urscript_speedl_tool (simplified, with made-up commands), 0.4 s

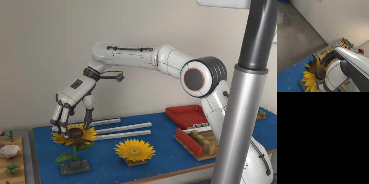R -190 486 877, 0 100 1, -71 0 -70, 65, tips 21 23 177, 34 109 178, 9 109 178, -14 57 94, -30 55 85. Base. Camera 659, 3 35 94, 100 -8 0

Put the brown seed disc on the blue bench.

speedl(in_tool([-0.009, -0.003, 0.013, 0.00, 0.00, 0.00]), a=5)
rq_move(152)
set_thumb([0.000, 0.012, 0.000])
set_index([0.000, -0.012, 0.000])
set_middle([0.000, -0.013, 0.000])
set_ring([0.000, 0.000, 0.000])
set_little([0.000, 0.000, 0.000])
set_base([0.000, 0.000, 0.000])
